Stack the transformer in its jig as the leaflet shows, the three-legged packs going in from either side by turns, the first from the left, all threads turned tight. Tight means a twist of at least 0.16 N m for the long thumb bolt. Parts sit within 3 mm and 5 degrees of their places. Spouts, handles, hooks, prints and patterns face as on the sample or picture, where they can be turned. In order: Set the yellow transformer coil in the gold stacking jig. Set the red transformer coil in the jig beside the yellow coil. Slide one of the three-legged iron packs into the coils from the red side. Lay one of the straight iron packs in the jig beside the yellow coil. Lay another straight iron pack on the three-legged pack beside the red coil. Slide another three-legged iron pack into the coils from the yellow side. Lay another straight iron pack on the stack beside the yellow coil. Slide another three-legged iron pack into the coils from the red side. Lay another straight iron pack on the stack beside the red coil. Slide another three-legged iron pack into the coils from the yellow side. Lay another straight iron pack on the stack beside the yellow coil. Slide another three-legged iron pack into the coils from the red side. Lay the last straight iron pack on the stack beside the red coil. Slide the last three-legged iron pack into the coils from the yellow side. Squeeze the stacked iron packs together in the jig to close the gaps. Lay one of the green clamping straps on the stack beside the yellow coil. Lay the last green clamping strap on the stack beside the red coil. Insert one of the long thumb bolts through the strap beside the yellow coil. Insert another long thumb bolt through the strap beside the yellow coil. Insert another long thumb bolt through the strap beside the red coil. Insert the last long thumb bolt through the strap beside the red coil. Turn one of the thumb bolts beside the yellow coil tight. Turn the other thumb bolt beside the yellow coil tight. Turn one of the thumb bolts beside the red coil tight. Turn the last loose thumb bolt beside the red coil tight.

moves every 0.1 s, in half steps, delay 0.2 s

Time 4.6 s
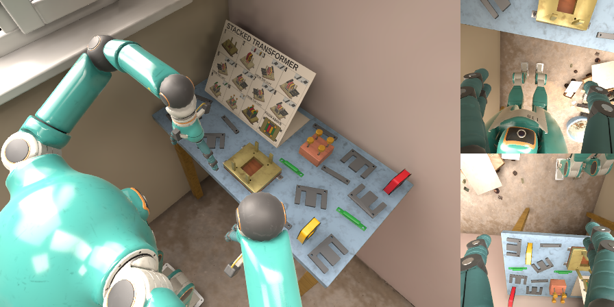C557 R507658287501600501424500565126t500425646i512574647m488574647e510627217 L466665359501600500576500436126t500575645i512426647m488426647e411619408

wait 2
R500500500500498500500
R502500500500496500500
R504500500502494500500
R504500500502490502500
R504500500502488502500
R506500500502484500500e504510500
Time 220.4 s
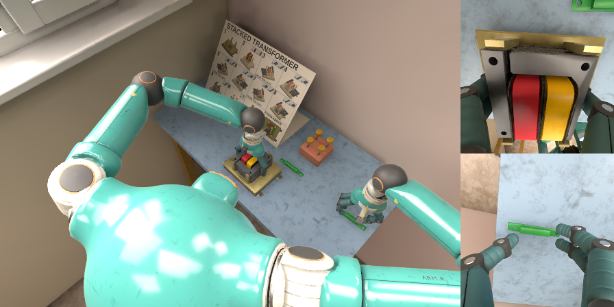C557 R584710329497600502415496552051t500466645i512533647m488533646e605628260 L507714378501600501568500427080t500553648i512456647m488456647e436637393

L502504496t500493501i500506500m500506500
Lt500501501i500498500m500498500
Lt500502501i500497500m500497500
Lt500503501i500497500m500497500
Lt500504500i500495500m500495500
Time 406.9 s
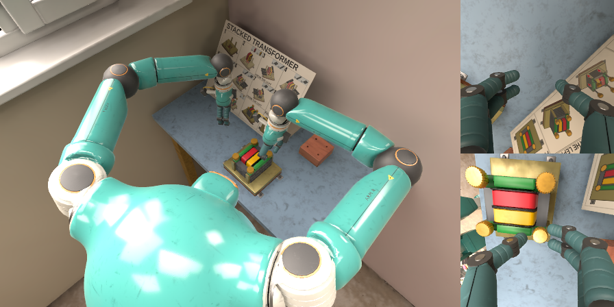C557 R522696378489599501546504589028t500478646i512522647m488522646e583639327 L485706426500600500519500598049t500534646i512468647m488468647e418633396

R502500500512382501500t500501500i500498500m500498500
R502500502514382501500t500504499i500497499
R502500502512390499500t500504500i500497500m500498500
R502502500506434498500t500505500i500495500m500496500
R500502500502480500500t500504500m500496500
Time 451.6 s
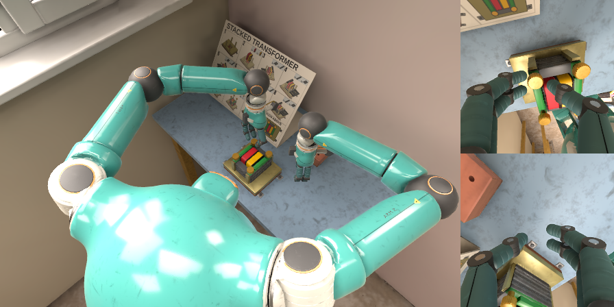C557 R546706366500600500497500400025t500478645i512521647m488520646e595641311 L510697391499599489566492426027t500522645i512478646m488478647e436634393

L502500504501382514500
L502500502501382512500
L500500502501382512500
L498500502501382514500
L498502502501382514500
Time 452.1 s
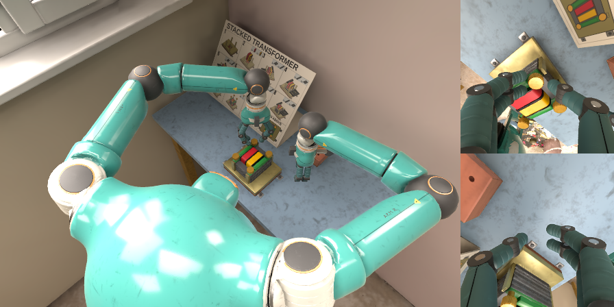C557 R546706366500600500497500400025t500478645i512521647m488520646e595641311 L510697391500599489596503527028t500523645i512478646m488478647e436632393

L498502502501382514500
L498500502501382514500
L498498502501382512500
L498500500501384512500
L496500500501384514500
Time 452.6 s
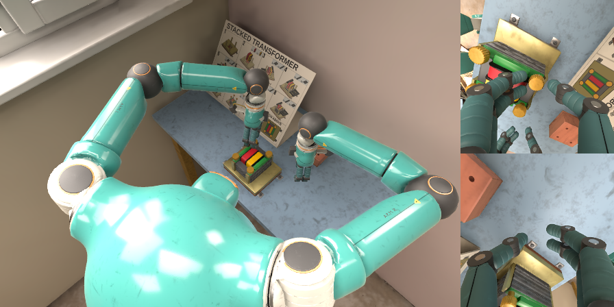C557 R546706366500600500497500400025t500478645i512521647m488520646e595641311 L509697392499599489529510595028t500523645i512478646m488478647e436631393

L496500498501382514500
L498500498501382512500t500498500i500502500m500502500
L498500498501382512500t500497499m500503499e500482498
L498500498499390512500t500498500i500503500m500503500
L500500498500434508500t500496500i500504500m500504500
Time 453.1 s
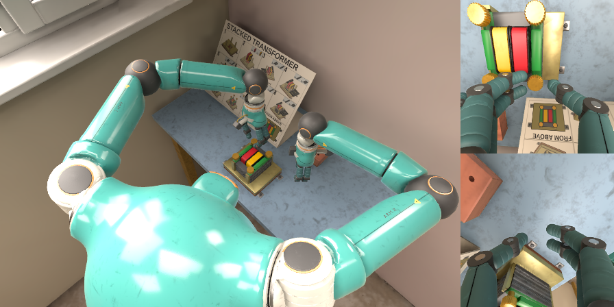C557 R546706366500600500497500400025t500478645i512521647m488520646e595641311 L509697391500599490420506560026t500522645i512479646m488479646e435627393

L500504500t500497501i500504500m500504500
L500502500500500500500t500497501i500504500m500499500
L498500500500514498500t500496500i500505500m500499500
L500500502500554494500t500495500i500499500
L500502502499594490500t500495500i500499500
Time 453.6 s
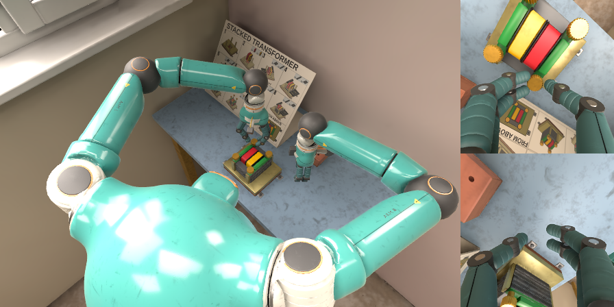C557 R546706366500600500497500400025t500478645i512521647m488520646e595641310 L509697391499599489403502524019t500518645i512483647m488482646e436626393

L502502502499614488500t500499500i500502499
L502502502499618486500t500495498i500508498m500505499
L504502500499618486500t500490495i500512496m500510497
L504500500499618486500t500486494i500513496m500512496
L504500498499620486500t500487494i500511496
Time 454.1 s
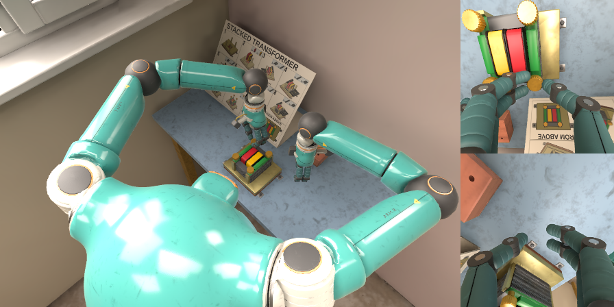C557 R546706366500600500497500400025t500478645i512521647m488520646e595641311 L509697392499599489452509587016t500515646i512483646m488481646e435628393

L504500498499620486500t500486493m500511496
L504500496499618488500t500486494i500510497
L502500496499618486500
L502500494499618486500
L500500494499618486500
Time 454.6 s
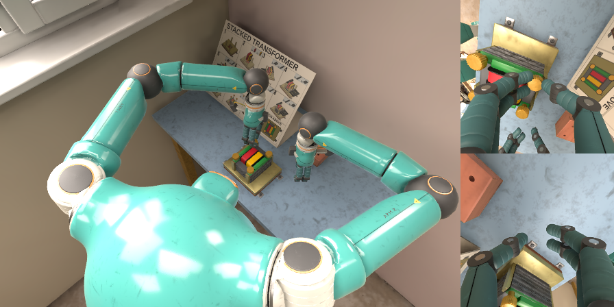C557 R546706366500600500497500400025t500478645i512521647m488520646e595641311 L509697392499599489558509581013t500514645i512486646m488483646e436631393

L500500494499620486500
L498500494499620486500
L498500494499618488500
L496500494499618488500
L496500494497620486500t500484493i500508498m500509497
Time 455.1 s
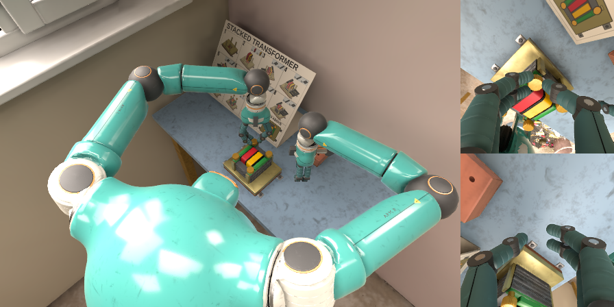C557 R546706366500600500497500400025t500478645i512521647m488520646e595641310 L510697391500599490599499483013t500515645i512487646m488484646e436633393

L494500494497618488500
L494500496499618488500
L492500498499618488500
L492502498497618488500
L492502500497618488500
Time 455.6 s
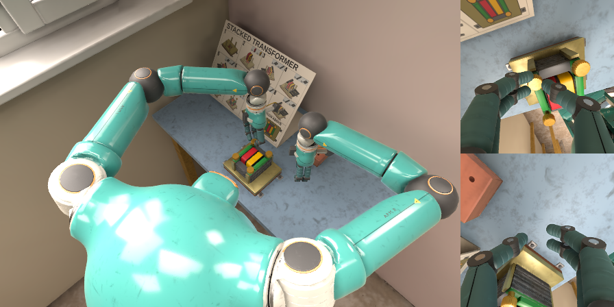C557 R546706366500600500497500400025t500478645i512521647m488520646e595641310 L510697390500599490517490402012t500514645i512486646m488484646e435635393

L492502502499618488500
L494502502499618488500i500510496
L494502504499620488500
L496502504499610488500
L496502504498568492500i500511496m500511496
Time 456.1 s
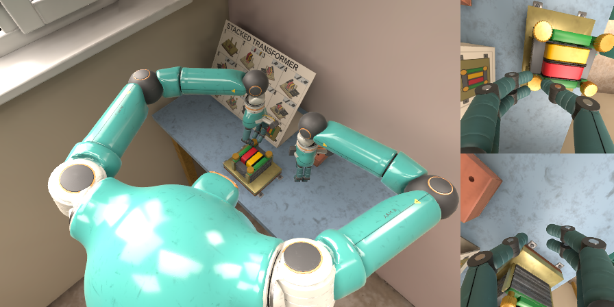C557 R546706366500600500497500400025t500478645i512521647m488520646e595641310 L509697390499599489419493442011t500513645i512486647m488483646e435637393

L498502504500524498500
L498502502500504500500
hold
Lt500490496i500509497m500509497
L498502502500496500500t500497499i500503499m500503499
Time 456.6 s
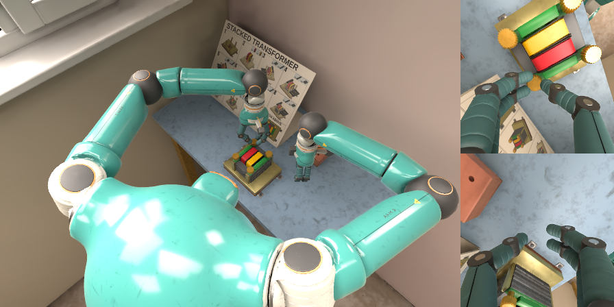C557 R546706366500600500497500400025t500478645i512521647m488520646e595641310 L509697390500599489402497481011t500513645i512486647m488483646e434637393

L500502502500492502500t500501500i500499500m500499500
L500500502500490502500t500502500i500498500m500498500
L500500502502484502500t500503500i500497500m500497500
L500500502502446506500t500504500i500496500m500496500
L500500500501406510500t500508500i500493499m500495500
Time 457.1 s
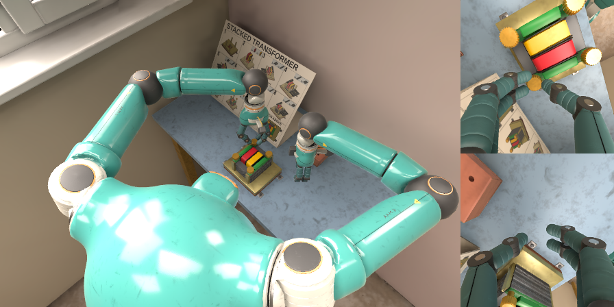C557 R546706366500600500497500400025t500478645i512521647m488520646e595641311 L509697391499599489404496473016t500515645i512484647m488480646e434637393

L500500498501388512500t500506500m500498500
L502500498501384512500m500501500
L504500498501384514500i500499500
L504500498501384514500m500501500
L502500500501384512500i500501500e502488500
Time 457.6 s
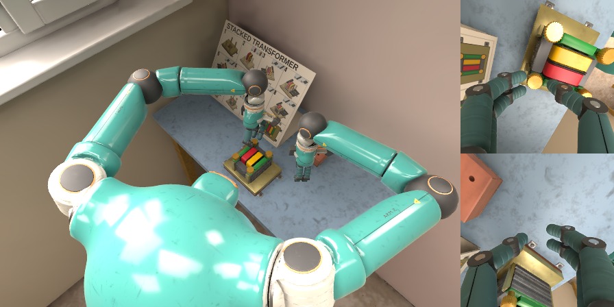C557 R546706366500600500497500400025t500478645i512521647m488520646e595641311 L509697390499599489471490405027t500522645i512477646m488478646e435636393

L502500500501384512500
L502498502501384512500
L502500500501384514500
L502500502501384514500
L502502502501386512500
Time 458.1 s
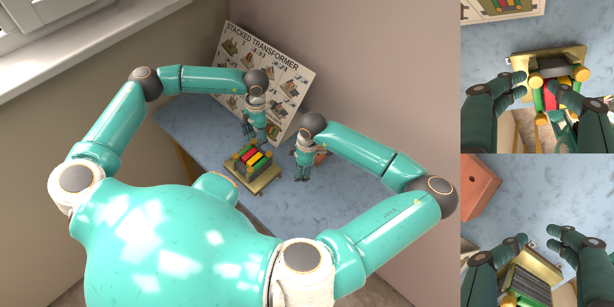C557 R546706366500600500497500400025t500478645i512521647m488520646e595640310 L509697391499599489564492423027t500522645i512478646m488478646e435634393

L502500504501384512500
L500500504501384512500
L500500502501384512500
L498500502501384514500
L498500502501384514500
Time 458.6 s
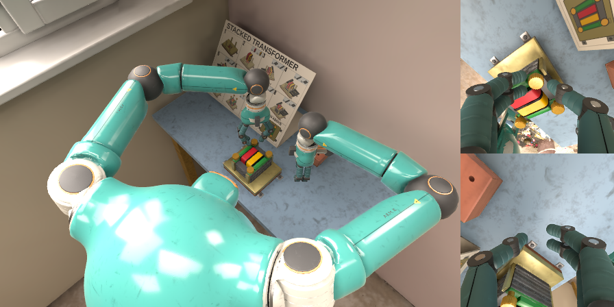C557 R546706366500600500497500400025t500478645i512521647m488520646e595641310 L510697391500599489595504532027t500522645i512478646m488478646e436632393

L498500502501384512500
L498500502501384512500
L498500502501384514500
L498500500499384514500
L498500498501384512500
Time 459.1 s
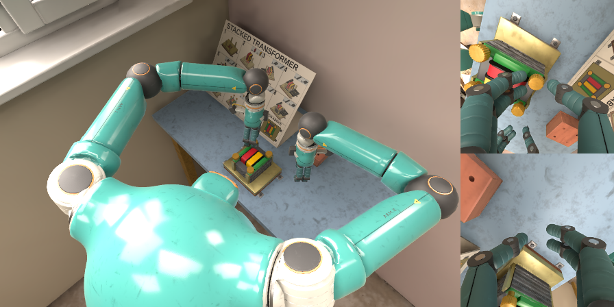C557 R546706366500600500497500400025t500478645i512521647m488520646e595641310 L509697392499599490515510598027t500522645i512478646m488478646e436630393

L496500498501384512500
L496500498501386514500t500499500i500502500m500501500e500482500
L498500498501386514500t500497500m500502500
L500500498501392512500t500498500i500502500m500503500
L500502500500434506500t500496500i500504500m500504500
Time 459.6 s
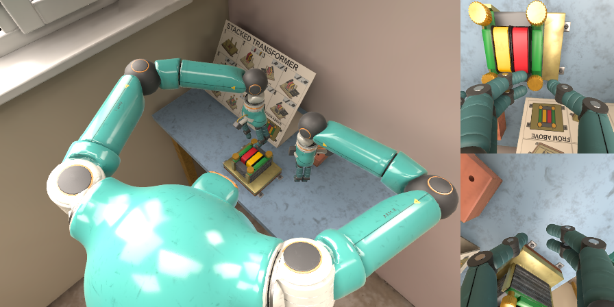C557 R546706366500600500497500400025t500478645i512521647m488520646e595641311 L508697391499599489419505559025t500521645i512479646m488479646e436627393

Lt500496500i500504500m500504500
L498502500500500500500i500504500m500504500
L500502500500512498500t500496500i500504500m500499500
L500502502500550494500t500496500i500504500m500499500
L500500502498588492500t500501500i500499500m500501500
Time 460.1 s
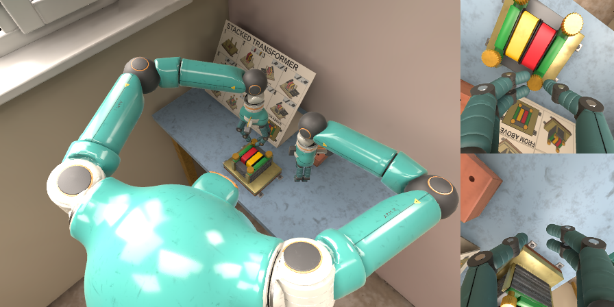C557 R546706366500600500497500400025t500478645i512521647m488520646e595641311 L509697391500599489407504536017t500516645i512483646m488482647e435626393

L500500502499606490500t500496498i500504498m500506498
L502502500499610488500t500491496i500509497m500511497
L502502500499610488500t500489495i500510496m500511496
L502500500499608488500t500492497i500506498m500508497
L502500500499608486500t500491496i500506498m500509497
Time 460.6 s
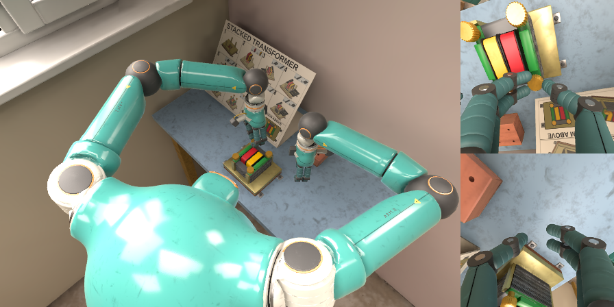C557 R546706366500600500497500400025t500478645i512521647m488520646e595641311 L509697392499599489475510596013t500515644i512485646m488484646e436629393

L502500500499610486500t500489496i500507498m500510497
L502500498499610488500
L502500498501610488500t500488495i500508497m500511496
L500500498499610488500t500487494
L500500496499610488500i500509497
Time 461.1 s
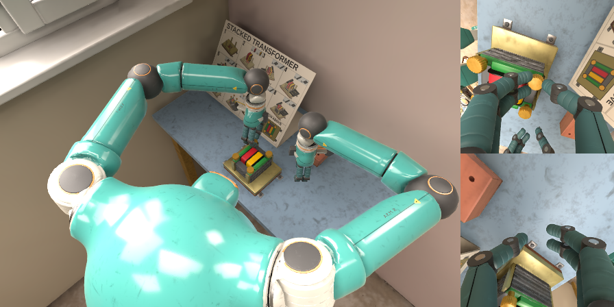C557 R546706366500600500497500400025t500478645i512521647m488520646e595641311 L510697392499599489562509578013t500515644i512486646m488485646e436631393

L500500496499608488500t500486494
L500500496499608486500
L498500496499610486500
L498500496499610488500
L498500496499610488500
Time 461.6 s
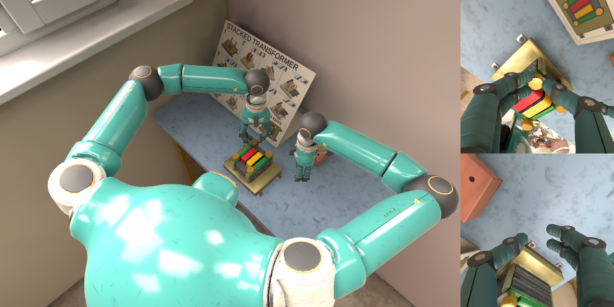C557 R546706366500600500497500400025t500478645i512521647m488520646e595641311 L510697391500599490597498476012t500515645i512486645m488485646e436634393

L498500496499602488500
L498500498498564494500
L498502498498524498500t500493497i500505499m500506498
Lt500500501i500503499m500501500
Lt500499500i500504498m500502499
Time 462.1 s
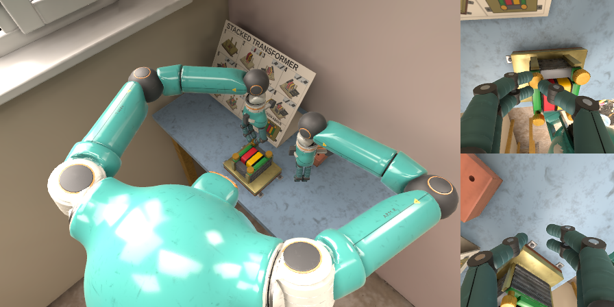C557 R546706366500600500497500400025t500478645i512521647m488520646e595641311 L509697391500599489559492420005t500509642i512486646m488488645e435634393

L500504498i500505498
L500504500500496502500t500502501i500502499m500499500
L500504500500492502500t500509502i500497500m500495501
L500502500500490500500t500513503i500494501m500491502
L500502500500484502500t500514503i500493501m500491501
L502502500502448506500t500514503m500494501
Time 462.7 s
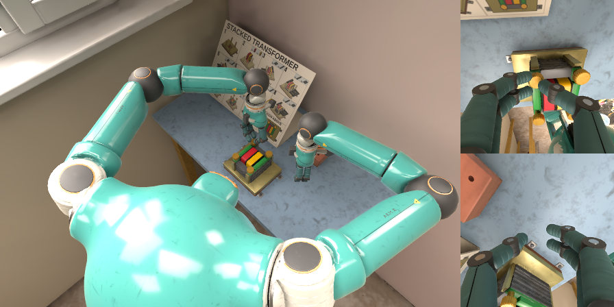C557 R546706366500600500497500400025t500478645i512521647m488520646e595641311 L509696391500599489562492422012t500513643i512483646m488484646e435634393

L502500502501408510500t500504501i500499500m500499500
L500500502501390512500t500499500
L500500502503394512500
L502504502509434511500
L502508500511478511500t500496500i500504500m500504500
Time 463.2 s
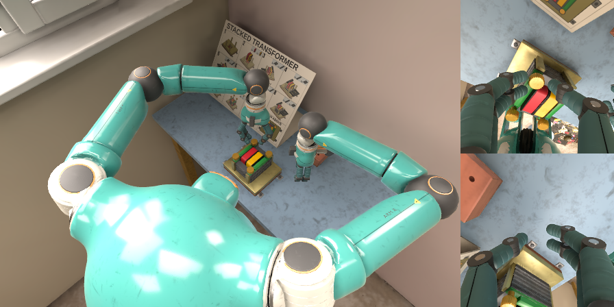C557 R546706366500600500497500400025t500478645i512521647m488520646e595641311 L510697391499599490599499487026t500522646i512479646m488479646e436633393

L502506498508500506500t500495500i500505500m500505500
L502502498504504502500t500495500
L500502500500506500500t500495500i500505500m500505500
L498502500500506500500t500499500i500505500m500500499
Li500505500m500499500
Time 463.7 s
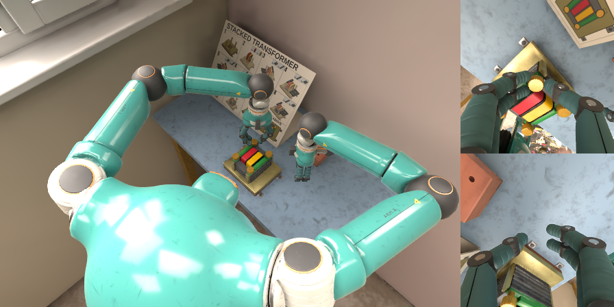C557 R546706366500600500497500400025t500478645i512521647m488520646e595641311 L510698391495600496600505496017t500518646i512484646m488483647e438632392

Lt500493497i500504498m500505498
L500500500t500481492i500511495m500514495
Lt500479491i500513494m500516495
L500500500500506500500t500476489i500516493m500517493
L500500498498534498500m500517493
L500500498496562498500m500518493
L498500498496576496500t500475486i500519491m500520491
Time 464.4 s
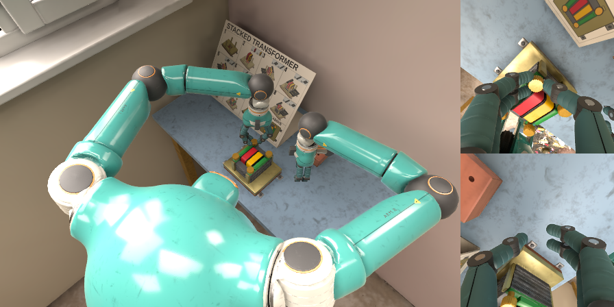C557 R546706366500600500497500400025t500478645i512521647m488520646e595641311 L510698391495600496599504489012t500515645i512487646m488485646e439633392

L498500498496578496500t500472484i500521490m500522490
L498500498494578496500t500470482i500522489m500524489
L498498498494574498500m500523489
L498498498498548498500
hold
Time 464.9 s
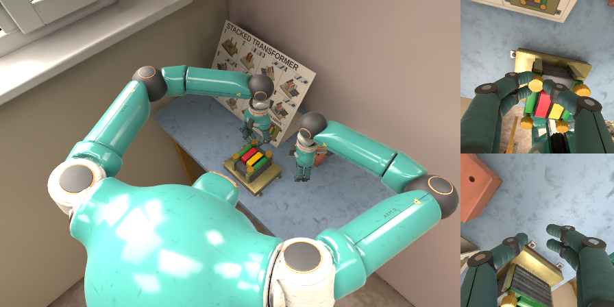C557 R546706366500600500497500400025t500478645i512521647m488520646e595641311 L510698391495600496574501432012t500515645i512487646m488486646e438633392

hold
L498498500498498500500t500477488i500517493m500518493
L498498500498494500500t500492497i500506498m500506498
L498496500496492498500t500501500i500499500m500499500
L498496500494484496500t500502500i500498500m500498500
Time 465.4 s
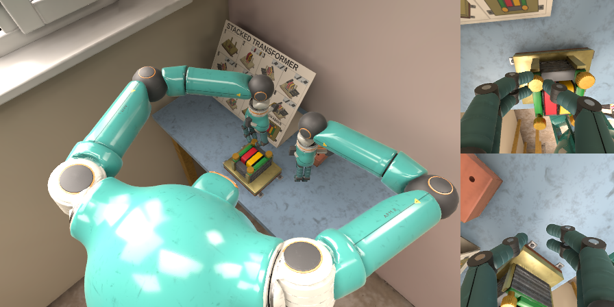C557 R546706366500600500497500400025t500478645i512521647m488520646e595641311 L510698391495600496558500419012t500515645i512487646m488486646e439633392

L500496500496446500500t500502500i500497500m500497500
L500498500500406506500t500502500i500497500m500497500
L502498502504388508500t500501500e500488500
L502500502506394508500t500496500m500504500
L500502500506436508500t500495500
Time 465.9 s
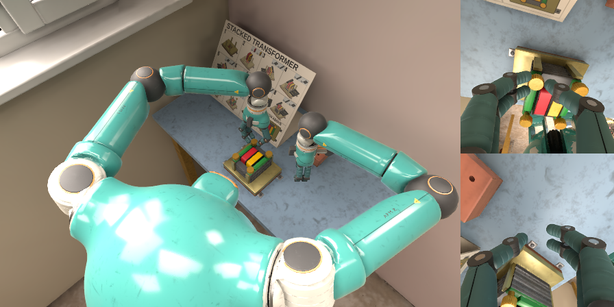C557 R546706366500600500497500400025t500478645i512521647m488520646e595641311 L510698391497600492591499458019t500519646i512483646m488482646e437633393

L500504498506480506500t500495500
L502504500506502504500t500495498i500503499m500503499
Lt500485493i500511496m500511495
L498502500500504500500t500475486i500520492m500520491
Lt500471483i500523490m500525488
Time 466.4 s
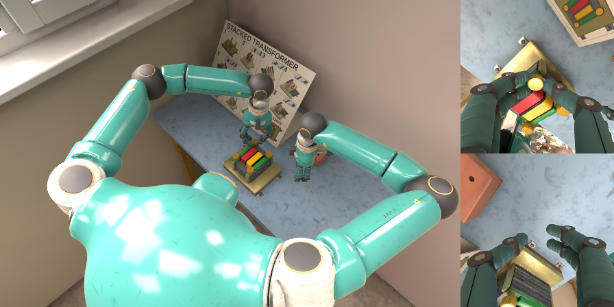C557 R546706366500600500497500400025t500478645i512521647m488520646e595641311 L510698391495600495600505495016t500516646i512483646m488484647e439631392

hold
hold
L498500500498532498500
L498500500496566496500
L498500500496578496500m500523489
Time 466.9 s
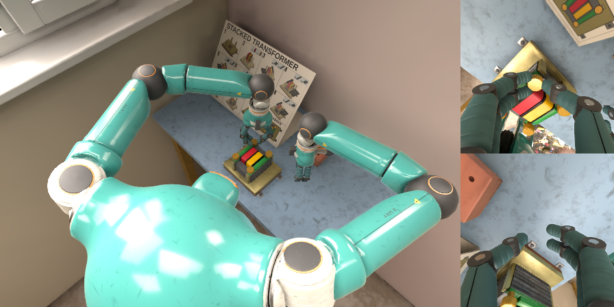C557 R546706366500600500497500400025t500478645i512521647m488520646e595641311 L510698391495600495599504484012t500514644i512485645m488486646e439632392

L498500500496578496500
L498500500496580496500
L498500500496574496500
L498500500498548498500
hold
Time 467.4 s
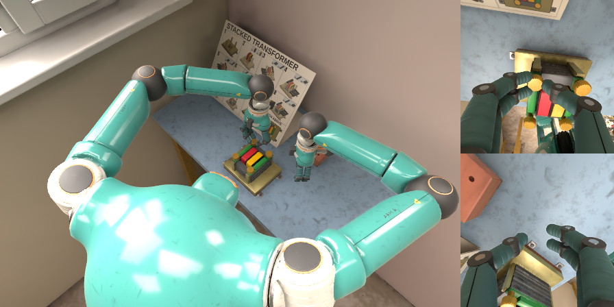C557 R546706366500600500497500400025t500478645i512521647m488520646e595641311 L510698390495600496564500423011t500514644i512485645m488486645e438632392

hold
hold
L500500502498500500500t500485493i500511496m500511496
L500500502498496500500t500499500i500501500m500501500
L500498502496494498500t500501500i500499500m500499500
L500496502494486496500t500502500i500497500m500497500
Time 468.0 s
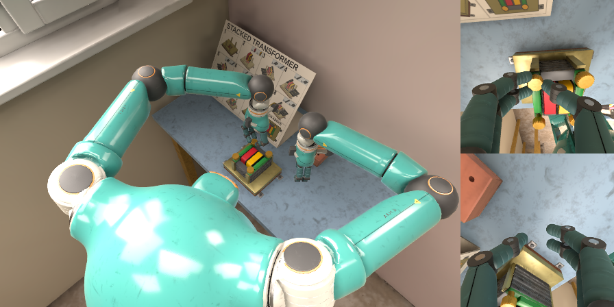C557 R546706366500600500497500400025t500478645i512521647m488520646e595641311 L510698390495600495560499420012t500515645i512485645m488486646e439632392

L500498502496448500500t500501499m500497500
L502498502502408506500i500498500
L502500502504390508500t500500499
L502500502504396508500t500501500i500502501m500503500
L502502502506436508500t500502501m500504501
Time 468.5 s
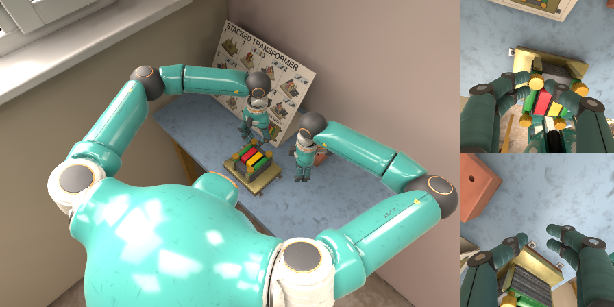C557 R546706366500600500497500400025t500478645i512521647m488520646e595641311 L510697391497600492591499458019t500518645i512482645m488483646e437632393

L502504500508480506500t500502501i500503501m500500501
L502504498506502502500i500504500m500499500
L500502498502506500500i500505500
L500500500t500495498i500504498m500506498
Lt500483493i500513495m500516495
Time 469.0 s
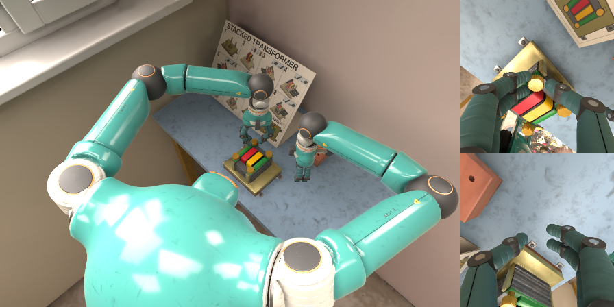C557 R546706366500600500497500400025t500478645i512521647m488520646e595641311 L510698391495600495600505495019t500520645i512484647m488483647e439632392

Lt500472486i500521490m500524490
Lt500472485i500523489m500525489
L502500500500506500500t500476488i500520491m500521491
L500498500498534498500m500522490
L500498498496562498500t500475487i500522490m500523490
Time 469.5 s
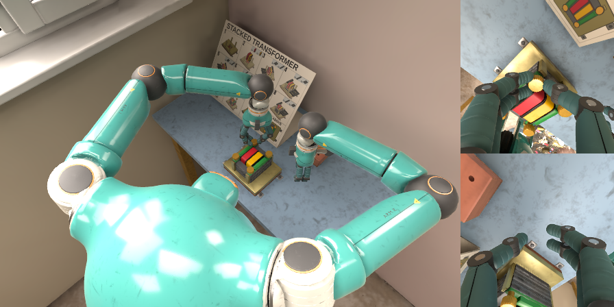C557 R546706366500600500497500400025t500478645i512521647m488520646e595641311 L510698391495600496600505493012t500515644i512487646m488486646e439632392

L500500498496576496500t500473485i500523489m500524489
L500498498496580496500
L500498500496580496500i500524488m500522489
L500500500496574496500
L500498500496548498500
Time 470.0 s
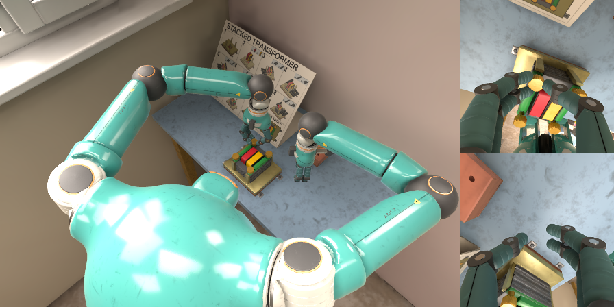C557 R546706366501600500497500400025t500478645i512521647m488520646e595641311 L510698391495600496579501438011t500515644i512486646m488488646e439632392

L502498500498520498500
Li500526487m500519490
hold
Lt500479490i500520491m500514493
Lt500493497i500507498m500505498
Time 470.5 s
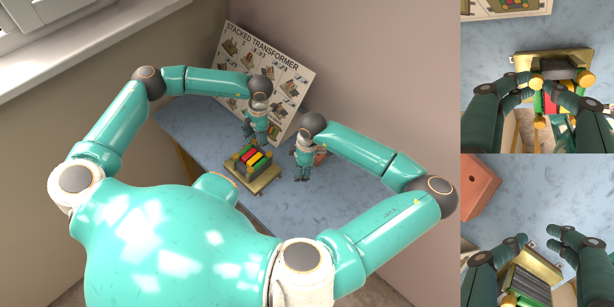C557 R546706366501600500497500400025t500478645i512521647m488520646e595641311 L509698390495600496559500419011t500515644i512485646m488489646e438633392

Lt500501500i500499500m500499500
Lt500502500i500498500m500498500
L504500502t500503500i500498500m500497500
L504500502500502500500
hold
hold
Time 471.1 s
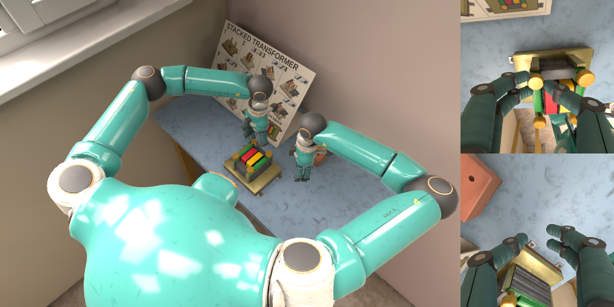C557 R546706366501600500497500400025t500478645i512521647m488520646e595641311 L509698390495600496558499418016t500517644i512482647m488487646e438633392

L502500504500498500500t500503501
L502500504500494500500m500498500
L502500502500490500500t500503501
Lm500497500
L502500502500496500500t500503500m500497499
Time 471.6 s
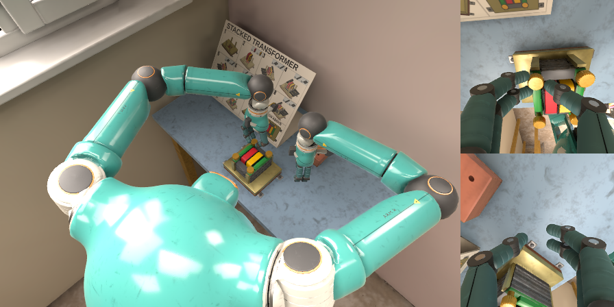C557 R546706366500600500497500400025t500478645i512521647m488520646e595641311 L509698390495600495560499420018t500519644i512481647m488486646e438633392

Lt500502500
Lt500501500
L502496502t500497500
L500480500500498500500t500496500m500501500
L498464498500494500500t500499500i500497500m500495501
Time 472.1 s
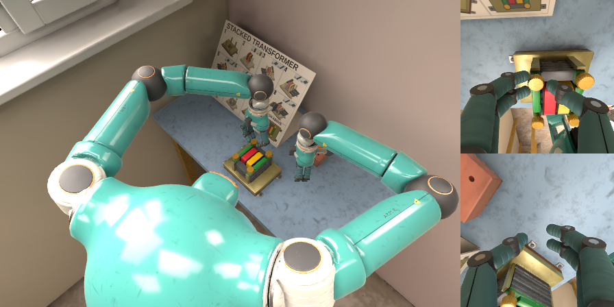C557 R546706366500600500497500400025t500478645i512521647m488520646e595641311 L510698391495600495562499421021t500521644i512481647m488483645e439632392

L496468498500482500500t500503501
L494480496500468500500i500497500
L490490493502454500500t500504501
L488494493502444500500m500499501
L488498491502434500500
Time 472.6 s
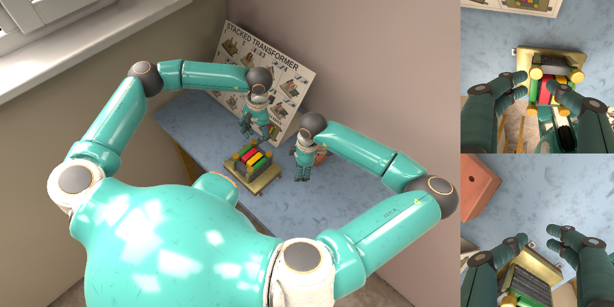C557 R546706366500600500497500400025t500478645i512521647m488520646e595641311 L509691389497600495578499438026t500522645i512478647m488479646e436629393

L489498489502428500500
L487498489502428500500
L487498489502428500500e480488503
L488498491500436500500e484486503
L490498491500446500500e488490501
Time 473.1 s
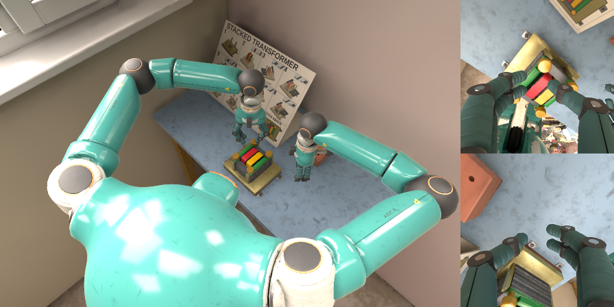C557 R546706366500600500497500400025t500478645i512521647m488520646e595641311 L505690387500600496600500498028t500523645i512478647m488478647e431627394

L490500493502448500500
L490498493502446500500
L488500491500438502500
L489498489500430502500
L489498489502428502500
